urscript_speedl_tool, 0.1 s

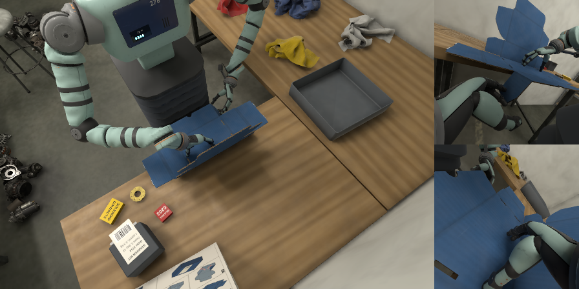R -122 858 417, 7 100 -7, 90 -3 43, 81, tips 11 -13 102, 18 89 104, 2 88 104. L -62 909 659, -79 38 -49, -53 -1 85, 45, tips 13 -15 105, 17 -88 104, 3 -59 105. Base. Camera 1710, -6 89 45, 100 6 0

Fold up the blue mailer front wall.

speedl(in_tool([0.000, 0.000, 0.000, 0.00, 0.00, 0.00]), a=5) # right
rq_move(0) # right
set_thumb([0.000, 0.000, 0.000]) # right
set_index([0.000, 0.000, 0.000]) # right
set_middle([0.000, 0.000, 0.000]) # right
speedl(in_tool([0.054, -0.003, 0.119, 0.01, 0.70, 0.03]), a=5) # left
rq_move(161) # left
set_thumb([0.005, -0.088, -0.025]) # left
set_index([-0.003, 0.090, 0.011]) # left
set_middle([0.000, 0.037, -0.009]) # left
set_base([0.000, 0.000, 0.00])
